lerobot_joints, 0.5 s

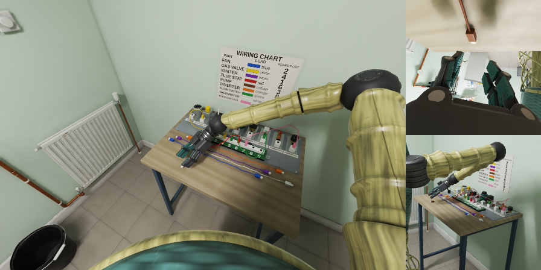R joints 104 27 54 106 -19 -39 87, 595 105 77, -41 67 -62, -86 -50 3, 53. Torso joints 682. Base. Camera 133 2 684, 72 2 -69, 3 -100 0
{"j1.pos": 103.6, "j2.pos": 27.2, "j3.pos": 53.9, "j4.pos": 106.0, "j5.pos": -18.6, "j6.pos": -39.1, "j7.pos": 86.5, "grip.pos": 47, "t1.pos": 681.6, "forward.pos": 0.0, "left.pos": 0.0, "turn_left.pos": 0.0}

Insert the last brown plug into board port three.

{"j1.pos": 93.2, "j2.pos": 25.8, "j3.pos": 61.4, "j4.pos": 93.0, "j5.pos": -15.2, "j6.pos": -60.2, "j7.pos": 73.9, "grip.pos": 30, "t1.pos": 679.7, "forward.pos": 0.0, "left.pos": 0.0, "turn_left.pos": 0.0}
